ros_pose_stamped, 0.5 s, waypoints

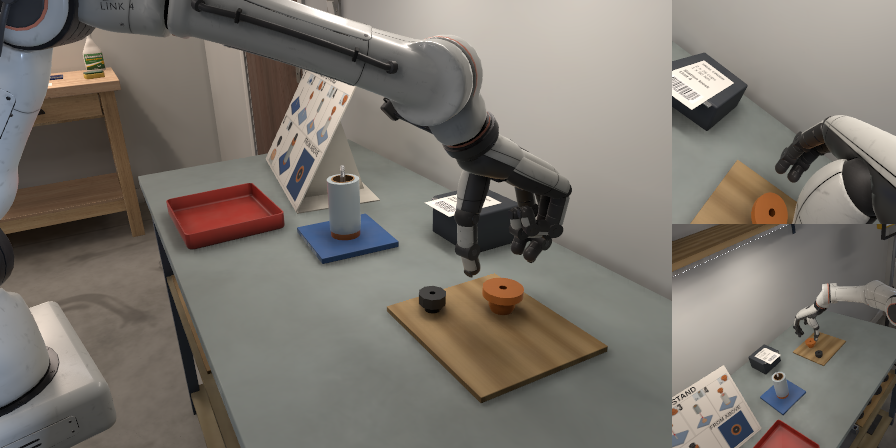R 670 -363 913, 0 1 -100, 98 -21 0, 72, tips 21 20 177, 34 113 178, 9 113 178, -14 57 93, -30 55 85. Base. Camera 88 -764 1271, 55 73 -41, 78 -62 -6
pose: {position: {x: 0.6701, y: -0.3628, z: 0.9135}, orientation: {x: -0.777, y: -0.629, z: -0.004, w: 0.005}}
gripper: {position: 0.0721}
thumb: {thumb_x: 0.0212, thumb_y: 0.0199, thumb_z: 0.1769}
index: {index_x: 0.0341, index_y: 0.1131, index_z: 0.1779}
middle: {middle_x: 0.0093, middle_y: 0.1135, middle_z: 0.1776}
ring: {ring_x: -0.0138, ring_y: 0.0568, ring_z: 0.0933}
little: {little_x: -0.0301, little_y: 0.0555, little_z: 0.0849}
base: {forward: 0.0000, left: 0.0000, turn_left: 0.000}

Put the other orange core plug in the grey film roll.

pose: {position: {x: 0.6649, y: -0.3753, z: 0.9081}, orientation: {x: -0.783, y: -0.622, z: 0.001, w: 0.004}}
gripper: {position: 0.0723}
thumb: {thumb_x: 0.0210, thumb_y: 0.0198, thumb_z: 0.1769}
index: {index_x: 0.0341, index_y: 0.1133, index_z: 0.1780}
middle: {middle_x: 0.0094, middle_y: 0.1136, middle_z: 0.1776}
ring: {ring_x: -0.0138, ring_y: 0.0568, ring_z: 0.0927}
little: {little_x: -0.0300, little_y: 0.0559, little_z: 0.0842}
